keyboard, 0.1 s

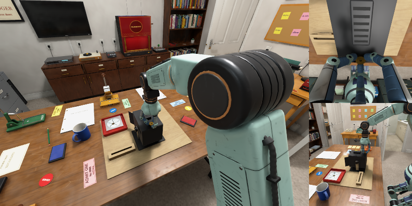R -16 476 452, 0 100 0, 100 0 -8, 20, tips 0 -18 146, 16 9 146, -16 9 146. Base. Camera 1431, 0 60 80, 100 0 0

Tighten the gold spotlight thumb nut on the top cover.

> r1 e6 x15 thumb 0 -3 2 index 3 1 2 middle -5 2 3
